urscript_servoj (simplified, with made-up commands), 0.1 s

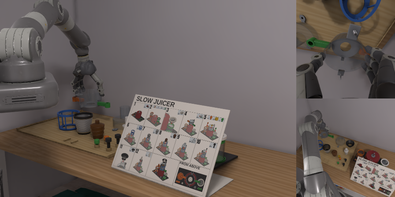R joints -72 68 -12 51 -8 59 -86, 392 721 174, 15 15 -98, -70 72 0, 121, tips 0 -74 176, 30 65 179, 0 71 178, -30 65 179. Torso joints 977. Base. Camera 63 -1300 595, 30 93 -22, 95 -31 -2
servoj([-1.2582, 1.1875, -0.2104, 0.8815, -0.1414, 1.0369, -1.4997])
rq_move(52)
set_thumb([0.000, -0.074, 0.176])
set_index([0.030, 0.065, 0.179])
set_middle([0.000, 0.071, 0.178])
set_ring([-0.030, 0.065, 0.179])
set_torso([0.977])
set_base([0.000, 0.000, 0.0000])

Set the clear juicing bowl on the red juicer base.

servoj([-1.2157, 1.0477, -0.1969, 1.0973, -0.1290, 0.9517, -1.5311])
rq_move(76)
set_thumb([0.000, -0.054, 0.178])
set_index([0.030, 0.055, 0.179])
set_middle([0.000, 0.056, 0.179])
set_ring([-0.030, 0.055, 0.179])
set_base([0.000, 0.000, 0.0001])
